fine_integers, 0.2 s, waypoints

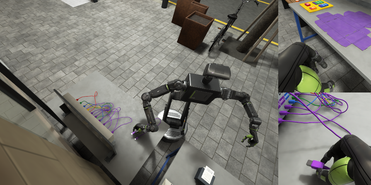R 444 -533 51, 43 -41 -80, -70 -71 -1, 3, tips 16 35 124, 16 61 125, 7 45 63, -10 42 57, -22 41 51. L 398 459 180, 40 -44 -80, -74 -67 0, 18, tips 15 -24 124, 15 -70 125, 7 -43 74, -10 -41 66, -21 -39 59. Base. Camera 841 -518 1310, -57 -3 -82, -17 98 8
44414,-53311,5066,25712,-10630,8565,269,1618,3487,12405,1551,6057,12515,673,4455,6301,-953,4158,5661,-2166,4098,5138,39765,45890,17982,25308,-11204,8335,1781,1522,-2395,12427,1521,-7003,12537,655,-4349,7389,-967,-4066,6622,-2101,-3905,5938,0,0,0

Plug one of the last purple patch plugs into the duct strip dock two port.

44392,-53300,6189,25705,-10625,8566,0,1761,4763,11991,1763,4718,12104,670,4500,6259,-1053,4247,5586,-2118,4059,5174,39740,45934,17968,25339,-11162,8416,1753,1536,-2391,12424,1513,-7013,12534,651,-4347,7397,-971,-4075,6542,-2158,-3906,5949,35,62,1
